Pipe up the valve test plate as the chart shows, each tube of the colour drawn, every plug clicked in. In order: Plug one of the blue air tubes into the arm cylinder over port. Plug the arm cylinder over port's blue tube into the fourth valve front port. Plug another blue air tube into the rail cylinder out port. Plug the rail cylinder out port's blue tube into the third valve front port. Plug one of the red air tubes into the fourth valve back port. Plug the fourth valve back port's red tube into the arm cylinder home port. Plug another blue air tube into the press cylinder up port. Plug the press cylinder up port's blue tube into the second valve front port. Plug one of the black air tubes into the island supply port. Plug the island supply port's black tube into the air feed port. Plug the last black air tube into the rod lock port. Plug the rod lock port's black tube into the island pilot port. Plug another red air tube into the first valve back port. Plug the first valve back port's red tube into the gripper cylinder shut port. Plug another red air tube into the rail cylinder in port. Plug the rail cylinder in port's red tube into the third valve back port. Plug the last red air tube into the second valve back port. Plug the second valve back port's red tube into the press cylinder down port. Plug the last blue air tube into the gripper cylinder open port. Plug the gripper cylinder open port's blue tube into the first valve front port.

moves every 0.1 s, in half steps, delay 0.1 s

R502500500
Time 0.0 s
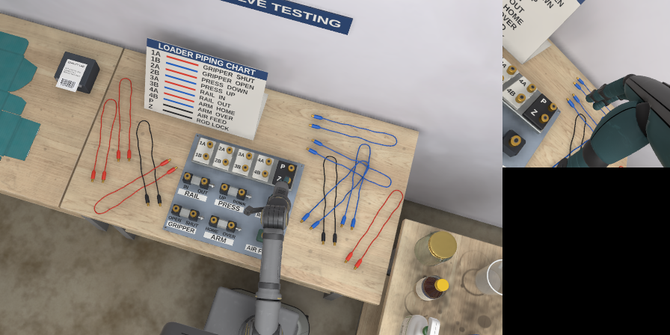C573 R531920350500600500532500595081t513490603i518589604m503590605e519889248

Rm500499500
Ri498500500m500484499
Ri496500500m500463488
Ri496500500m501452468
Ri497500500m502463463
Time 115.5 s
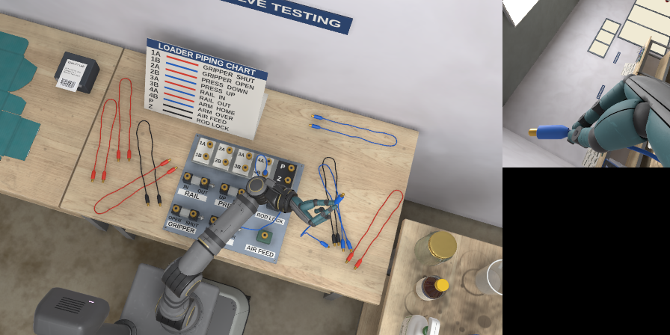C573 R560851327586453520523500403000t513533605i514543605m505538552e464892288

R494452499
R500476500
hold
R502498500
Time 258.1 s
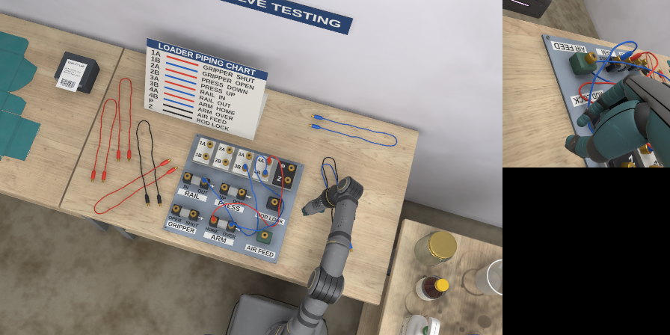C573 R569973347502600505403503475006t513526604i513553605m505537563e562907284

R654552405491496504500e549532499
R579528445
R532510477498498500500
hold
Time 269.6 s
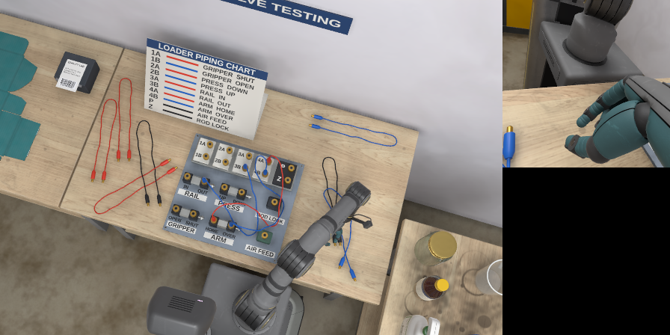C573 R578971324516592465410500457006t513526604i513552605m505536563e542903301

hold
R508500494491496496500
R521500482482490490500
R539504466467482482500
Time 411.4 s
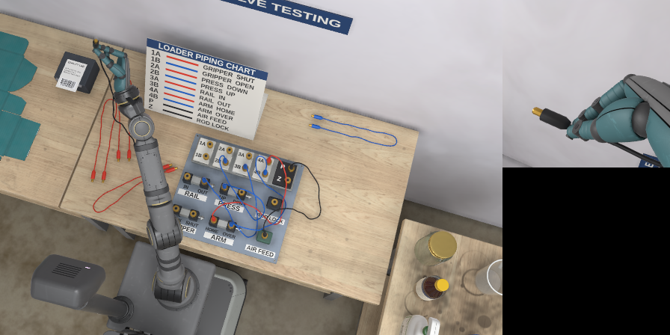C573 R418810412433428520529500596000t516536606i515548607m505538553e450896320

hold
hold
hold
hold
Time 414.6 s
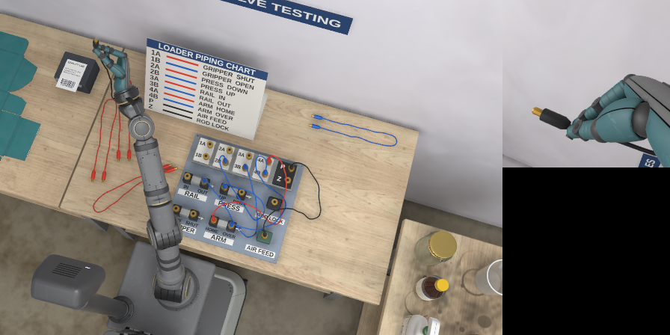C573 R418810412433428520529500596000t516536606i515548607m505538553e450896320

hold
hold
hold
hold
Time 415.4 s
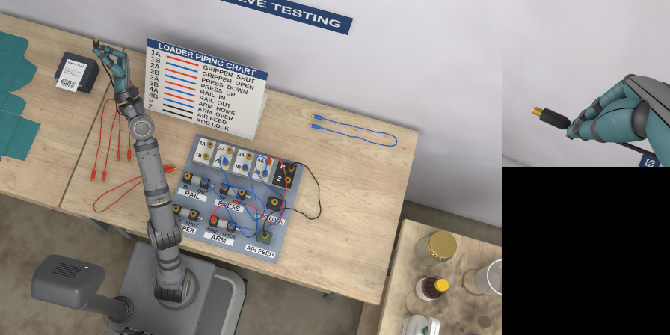C573 R418810412433428520529500596000t516536606i515548607m505538553e450896320

hold
hold
hold
hold
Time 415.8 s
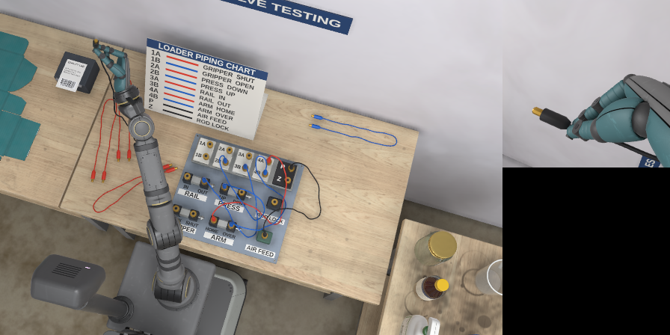C573 R418810412433428520529500596000t516536606i515548607m505538553e450896320

hold
hold
hold
hold
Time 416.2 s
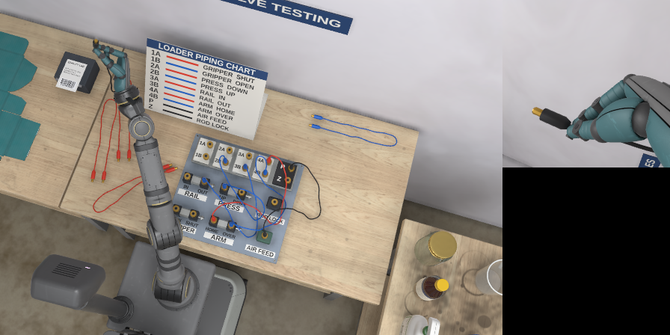C573 R418810412433428520529500596000t516536606i515548607m505538553e450896320

hold
hold
hold
hold
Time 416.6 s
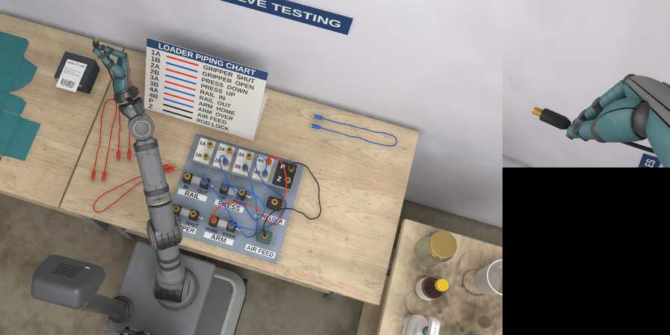C573 R418810412433428520529500596000t516536606i515548607m505538553e450896320

hold
hold
hold
hold
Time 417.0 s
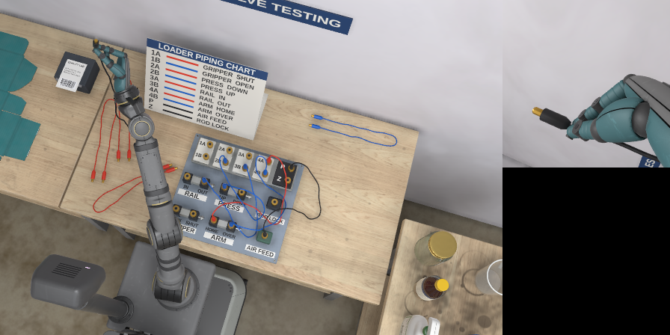C573 R418810412433428520529500596000t516536606i515548607m505538553e450896320

hold
hold
hold
hold
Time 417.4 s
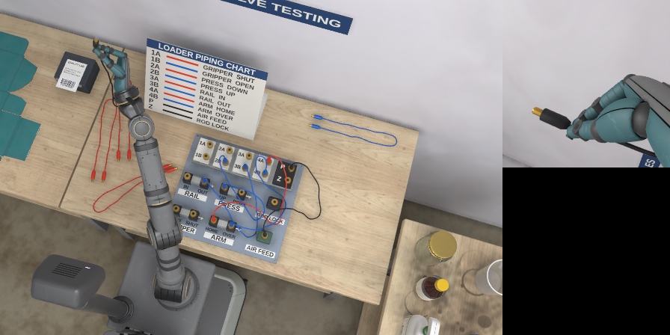C573 R418810412433428520529500596000t516536606i515548607m505538553e450896320

hold
hold
hold
hold
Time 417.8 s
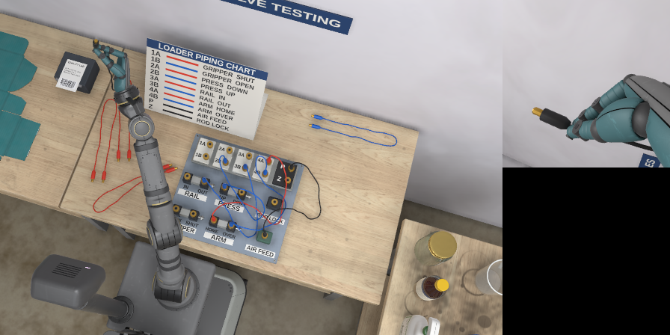C573 R418810412433428520529500596000t516536606i515548607m505538553e450896320

hold
hold
hold
hold
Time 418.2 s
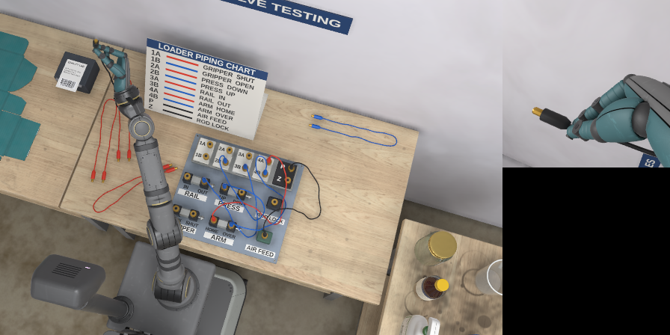C573 R418810412433428520529500596000t516536606i515548607m505538553e450896320

hold
hold
hold
hold
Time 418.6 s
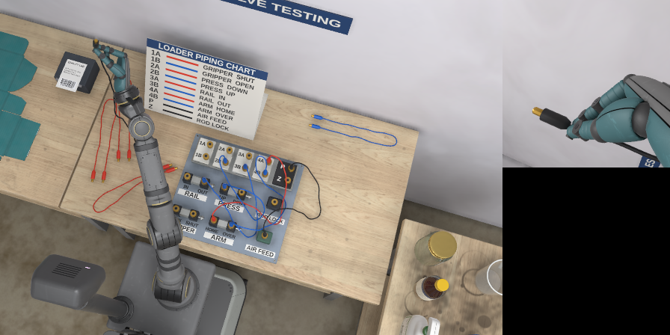C573 R418810412433428520529500596000t516536606i515548607m505538553e450896320

hold
hold
hold
B499496500
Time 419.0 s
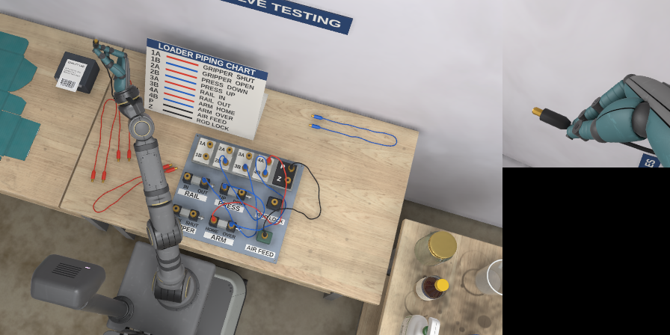C573 R418810412433428520529500596000t516536606i515548607m505538553e450896320

B496487500
B493474500
B489461500
B486450500
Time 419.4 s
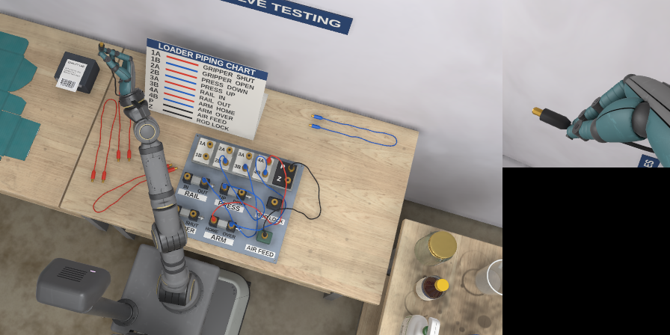C573 R423810409433429520529500596000t516536606i515548607m505538553e454896317

B483441500
Rt497511496i500486495 B482436500
Rt497509497i500489496m500500501 B481434500
Rm500499502 B481436500
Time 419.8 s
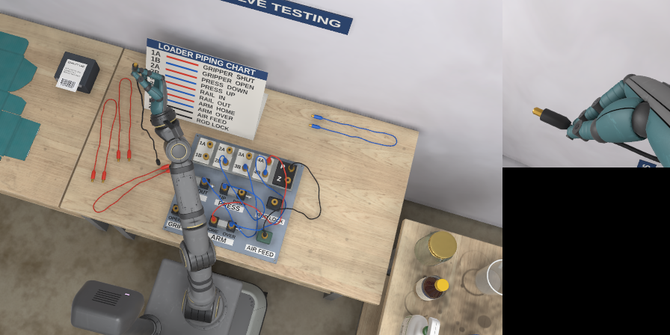C573 R444810395433428520529500596000t515536606i514548607m505538553e474896305

Rm500499503 B483440500
B485447500
Rm500500502 B488456500
B491469500
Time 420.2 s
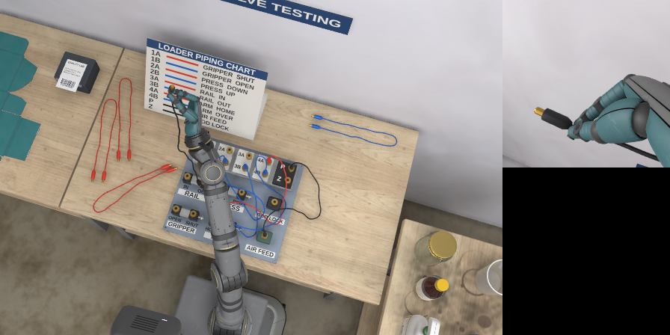C573 R465810382433428520529500596000t515537605i514549607m505537556e495896291

B495483500
hold
hold
hold
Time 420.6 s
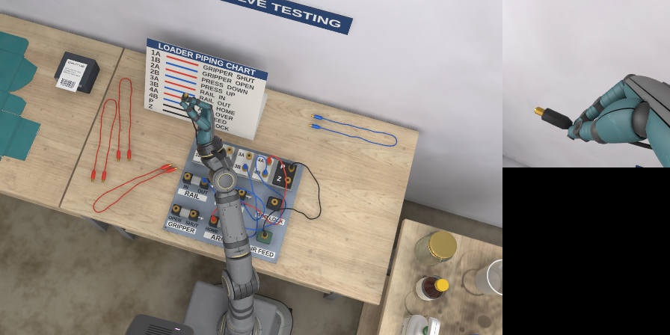C573 R470810378433428520529500596000t515537605i514549607m505537557e503896286

hold
hold
hold
hold
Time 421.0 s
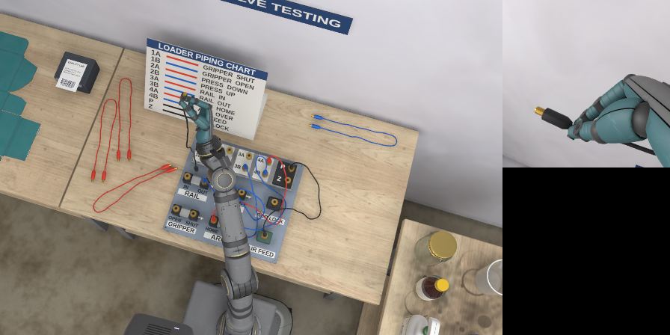C573 R470810379433428520529500596000t515537605i514549607m505537557e502896286

hold
hold
hold
hold
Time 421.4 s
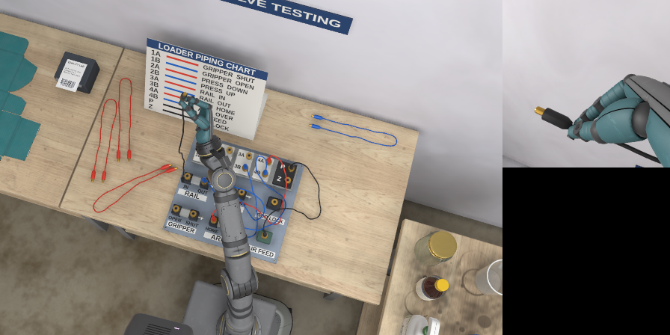C573 R470810379433428520529500596000t515537605i514549607m505537557e502896286

hold
hold
hold
hold
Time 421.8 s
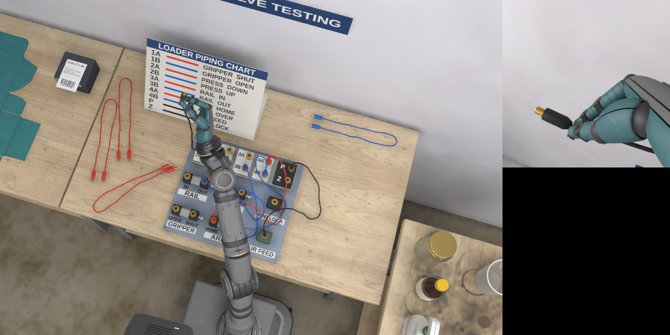C573 R470810379433428520529500596000t515537605i514549607m505537557e502896286

hold
R521514505500502498500
R543526510499506498500
R577530512497510495500
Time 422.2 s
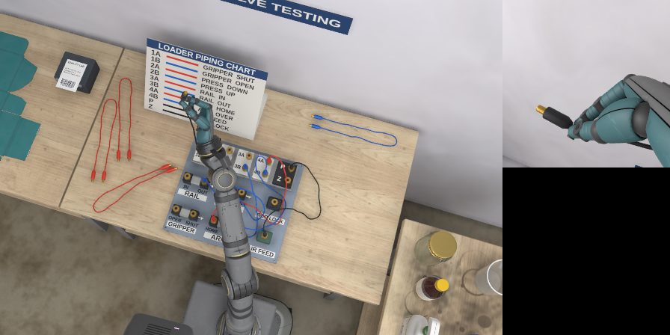C573 R470810379433429520529500596000t515537605i514549607m505537557e503896286

R604524511498514493500
R627516502498516491500
R644510493498516491500
R652506483496516493500
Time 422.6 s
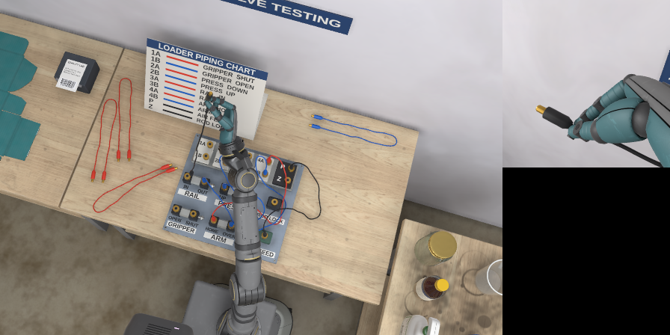C573 R487815381432432526536500593000t515537605i514549607m505537557e508894281

R654504475496514493500
R652504464496514493500
R650504458498512493500
R646504447497512495500
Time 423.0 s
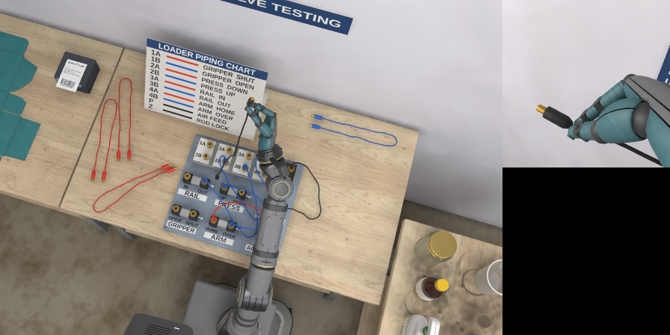C573 R511816377431435533544500590000t515537605i514549607m505537557e512893277

R642502439497512495500
R638502430497514495500
R634504423498514493500
R628504413498512493500
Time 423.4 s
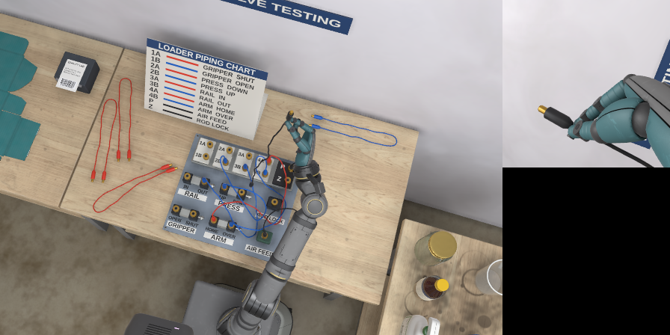C573 R534817367432438539550500587000t515537605i514549607m505537557e517893273

R623504406496512493500
R615504398495514495500
R610506393495514495500
R604506385496516493500t498509497i502486496
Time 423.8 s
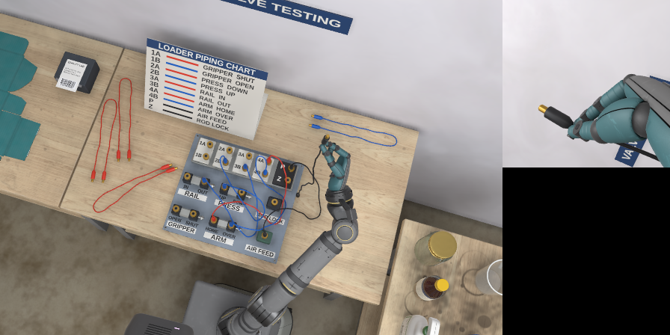C573 R553818352433442546556500583000t516537605i514549607m505537557e521893269

R602506384496516493500t498510497m500500499
R602512384494520490500t498511496i502485495
R602522393492522490500t498513496i502485495m500500498
R602546416490524489500t498514495i502483494m500500498
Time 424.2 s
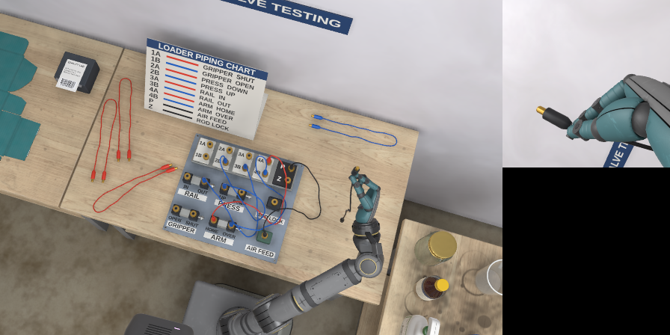C573 R570819334435446554564500577000t516537606i515548607m505537556e524893264

R599570446492522492500
R578594475495516495500t496512496i499484495m500501498
R553606494t495510497i497487496m500501499
R524598502t495509497m500500501
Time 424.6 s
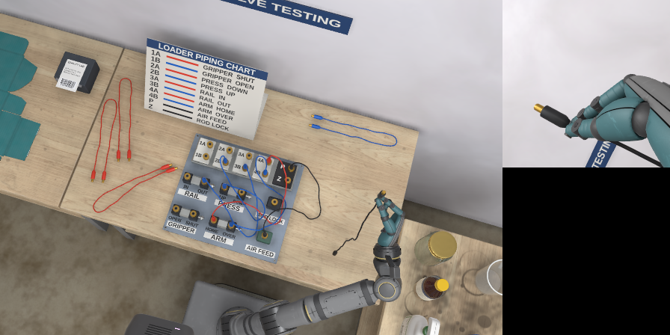C573 R585831325440451563573500569000t517536606i516548607m505538553e528894261

R509580504t497510497
R501550502t498511497i502486496
Rt498513496i502486495
Rt498512497i502486496m500500499
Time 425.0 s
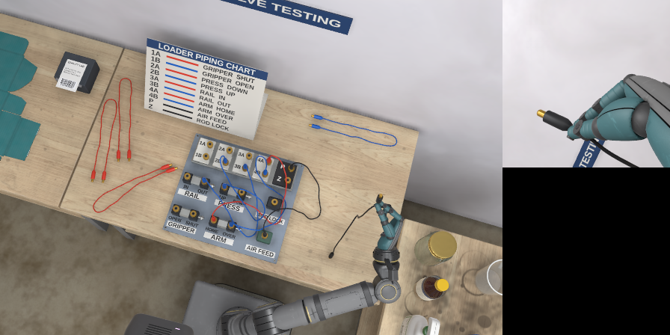C573 R587843325440451564573500568000t515536606i514548607m505537555e523892259

R500502502498500500500t498509497i502489496m501500500
Rm500500501
hold
Rm500500502
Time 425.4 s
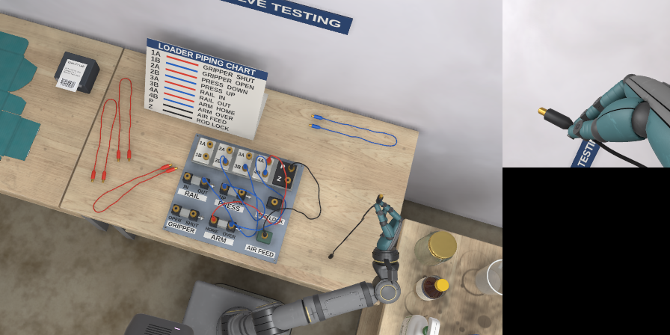C573 R587843325440452564573500568000t515537605i514550607m506537555e523892259

hold
hold
hold
hold
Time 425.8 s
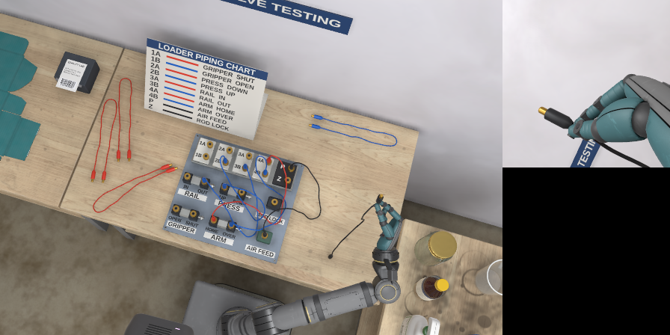C573 R587843325440452564573500568000t516538605i514550607m506537556e523892259

hold
hold
hold
hold
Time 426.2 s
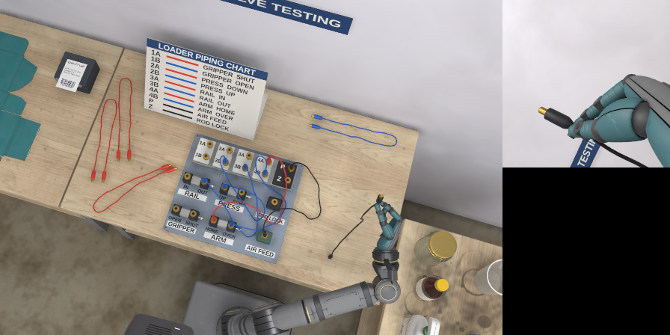C573 R587843325440452564573500568000t516538605i514550607m506537557e523892259

hold
hold
hold
hold
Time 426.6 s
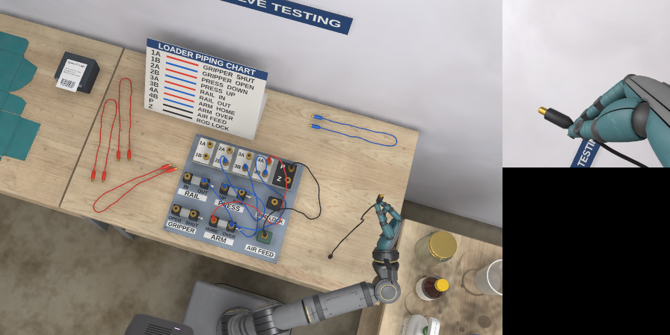C573 R587843325440452564573500568000t516538605i514550607m506537557e523892259

hold
R496500507490502491500
R490500516479506483500
R487502528466510469500
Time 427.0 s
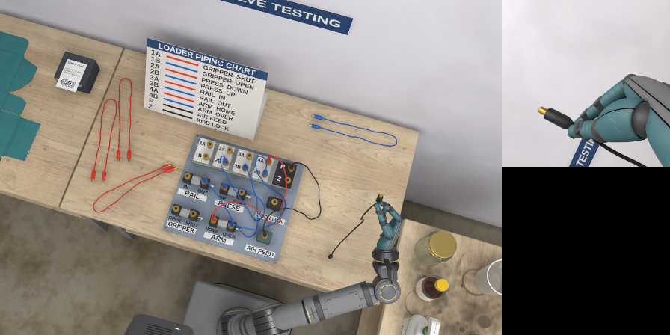C573 R587844325440454565573500568000t516538605i514550607m506537557e523892259

R485508538456512461500
R481522547447514454500
R476536556439516453500
R467552568435518452500
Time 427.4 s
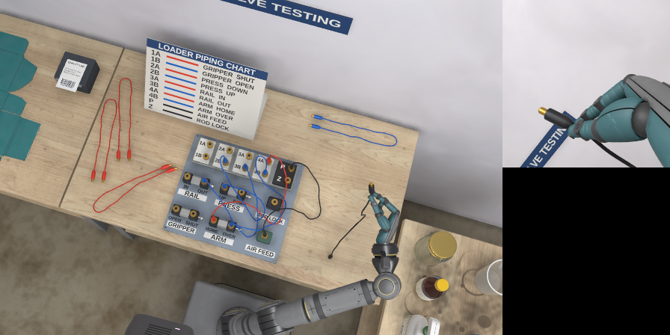C573 R584847332438485577578500563000t516538605i514550607m506537557e526894261

R461566579432518451500
R450578589431518453500i502486496
R439584592429518454500t498509497i502485496
R423586597430518457500t497508497i501486496
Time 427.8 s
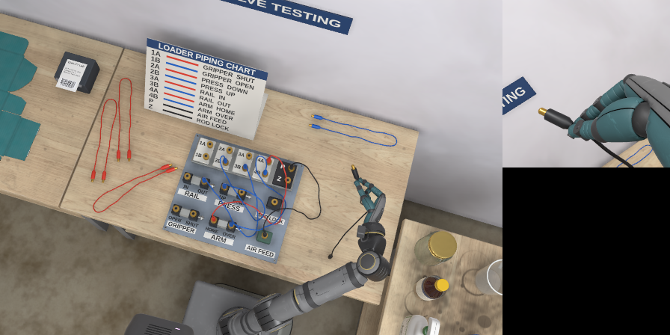C573 R578859345447530579583501555000t516537605i514549607m506537557e524893265

R408586593430518459500i501488496
R391584585429518460500i501488496
R378582572429516462500t498512496i502488496m500500499
R369578551427516462500t498513496i502487496
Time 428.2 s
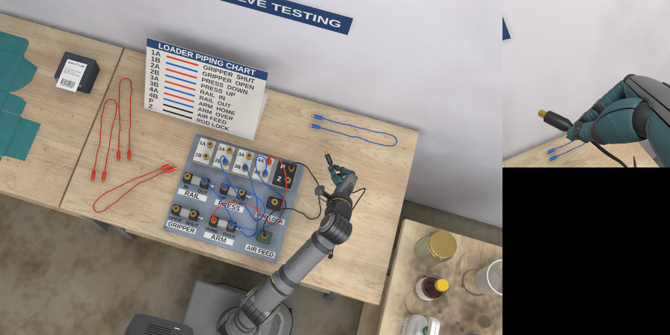C573 R563874359465569564588501547000t515535606i513547606m506537557e516892269

R367574530426516464500t498514495i502486495m500500498
R378570502424518465500t499515495i503485495m500500498
R394568481424520467500i503483494m500500498
R418566464421520469500i503483494
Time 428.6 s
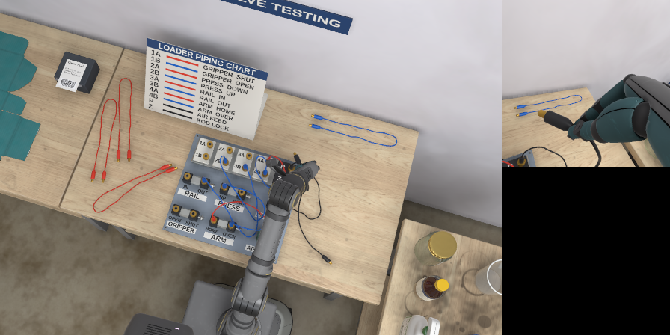C573 R545886363483591537592501539000t515537605i513548607m506537555e509892275

R440572459421518471500m500500499
R464592463422516475500
R480614473427516478500
R492640484442514484500
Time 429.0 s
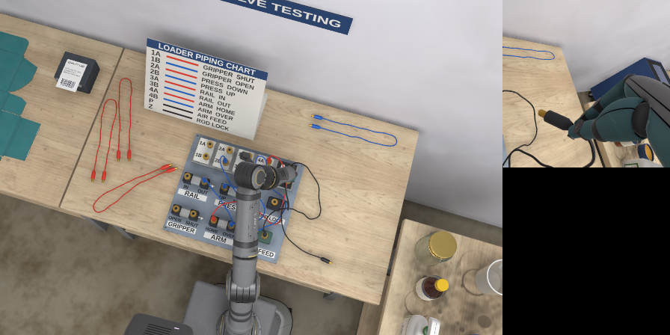C573 R533900355503600491596500528000t515537605i513549607m506537553e505895283

R497654495459510490500i503483495
R500664498477504494500i503482494
R502668500
R502668499
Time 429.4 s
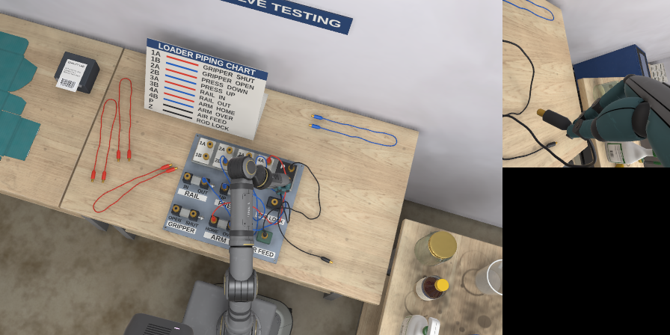C573 R532924353508595468597500523000t517537606i515548607m506537553e503895283

R502668499
R502658499
R502644499
R500616498t497513496i501485495
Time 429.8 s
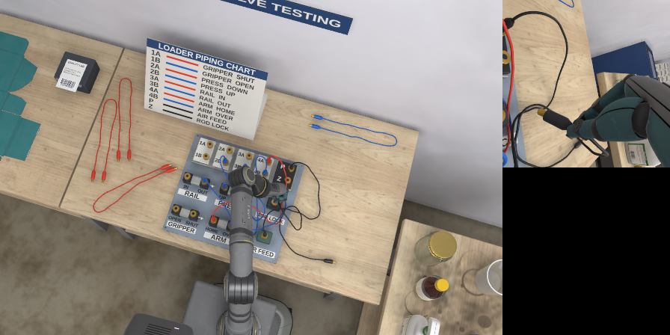C573 R532951353508594468597500523000t517536606i515548607m506537553e503894282

R500590498t497514495i501484494
R500554498
Rt498511496i502487496
R502508500t498509497i502489497m500500501
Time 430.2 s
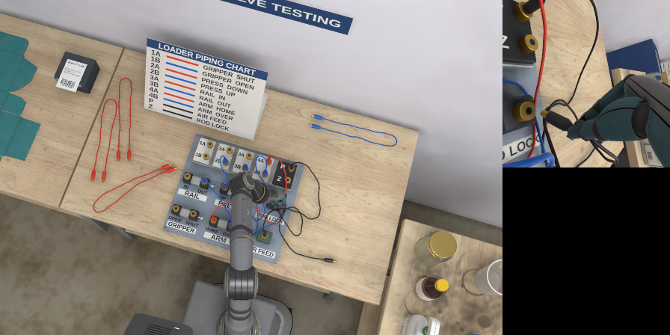C573 R532965353508594468597500523000t515536606i513548607m506537553e503895285

Rm500500502
hold
Rm500500502
hold
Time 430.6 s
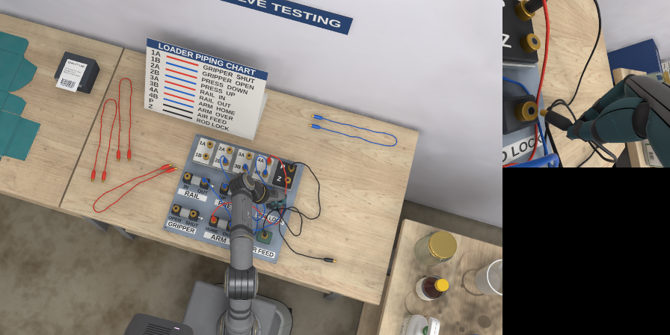C573 R532965353508594468597500523000t516536606i514548607m506537555e503896285

R500498502m500500502
R494498507
R489500510
R489502510
R494504507
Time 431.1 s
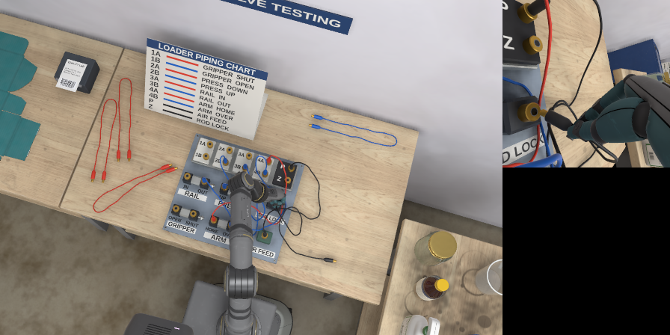C573 R531965354508594468597500523000t516536606i514548607m506537557e503896285

R497506503
R500508502
R500510500
R502510500
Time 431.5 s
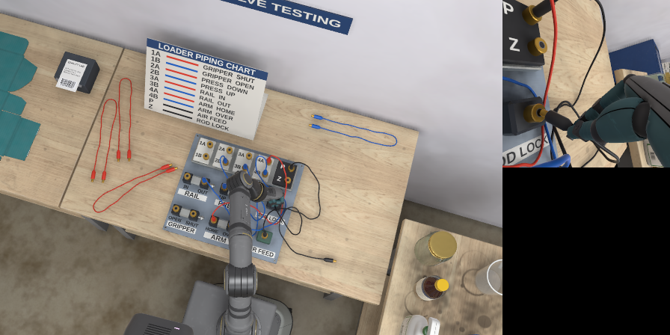C573 R531966355508594468597500523000t516536606i514548607m506537557e503896286

R502508500
R501506502
hold
Rt498511497i502488496m500500499
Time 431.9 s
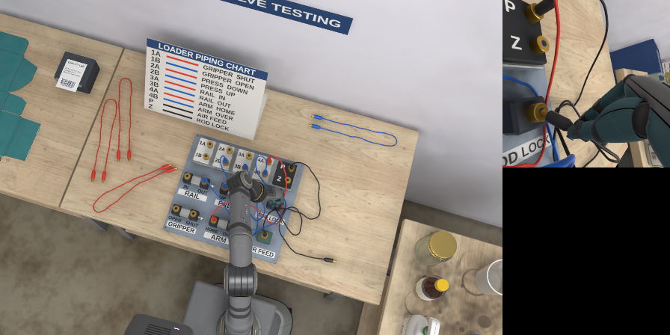C573 R531967355508594468597500523000t516536606i513547607m506537557e503897287

Ri502487496
Rt498512496m500500498
hold
hold
hold
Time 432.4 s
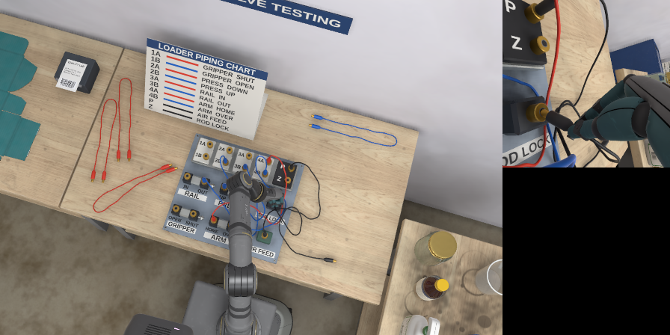C573 R531968355508594468597500523000t515536606i513548607m506537555e503897287

hold
R502502507m500500501
R502500511
R503498515m499500500
R504498519m500500499e509508513
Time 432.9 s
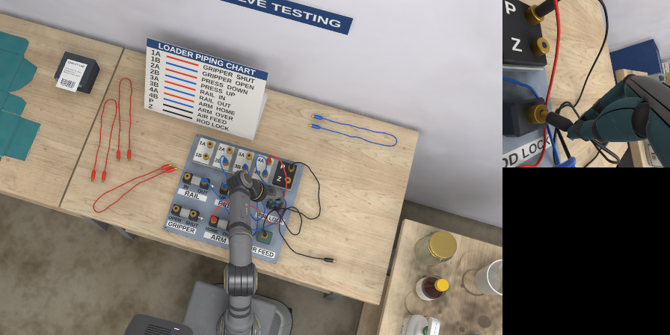C573 R531967355508594468597500523000t515536606i513548607m506537556e503897287

R503498521
R503500521t498511497
R504500519
R502502517502500500500
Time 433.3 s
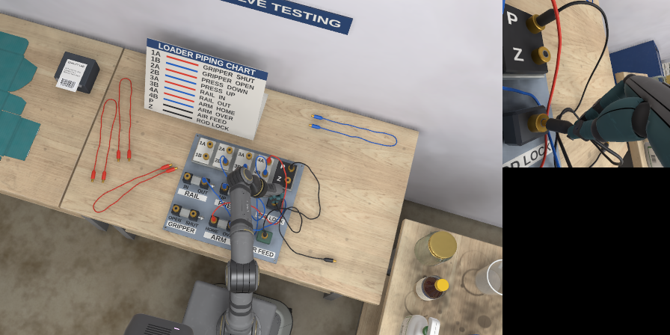C573 R531966358508594468597500523000t515536606i513547607m506537555e504898289

R504502509514500503500i502488496
R504502501527500508500t498510497
R503502495538500511500
R504504493540500512500
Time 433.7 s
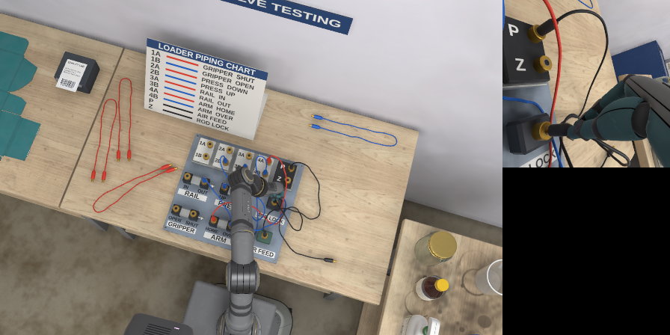C573 R531966360506597475597500523000t515536606i513547606m506537555e504898289

R501504494531500507500m500500501
hold
hold
hold
